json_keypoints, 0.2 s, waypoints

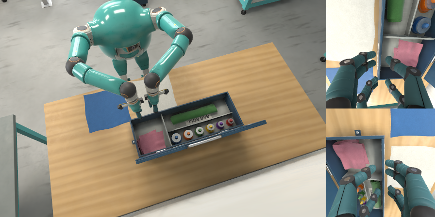R 623 -43 146, 10 6 -99, -99 -3 -10, 20, tips 0 -19 145, 12 18 146, -12 18 146. L 614 41 147, 12 -6 -99, 99 1 12, 21, tips 0 20 146, 12 -18 146, -12 -18 146. Base. Camera 1058 -20 1180, -38 10 -92, 29 96 -2
{"right": {"points": [611.1, -50.1, 265.2, 643.2, -42.3, 148.1, 603.3, -43.3, 144.0], "thumb": [0.0, -19.1, 145.5], "index": [11.5, 18.1, 146.2], "middle": [-11.5, 18.1, 146.3]}, "left": {"points": [599.9, 48.5, 265.4, 634.6, 41.0, 149.0, 594.2, 40.5, 144.1], "thumb": [0.0, 19.7, 146.0], "index": [11.5, -18.3, 146.1], "middle": [-11.5, -18.0, 146.4]}, "base": [0.0, 0.0, 0.000]}

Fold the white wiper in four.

{"right": {"points": [615.0, -50.6, 263.0, 646.5, -42.7, 145.7, 606.6, -43.7, 141.8], "index": [11.5, 18.4, 146.3], "middle": [-11.5, 18.2, 146.2]}, "left": {"points": [603.7, 48.2, 263.2, 638.0, 40.9, 146.6, 597.2, 40.3, 141.8], "thumb": [0.0, 19.6, 146.0], "index": [11.5, -18.1, 146.3]}, "base": [2.4, -0.2, 0.000]}
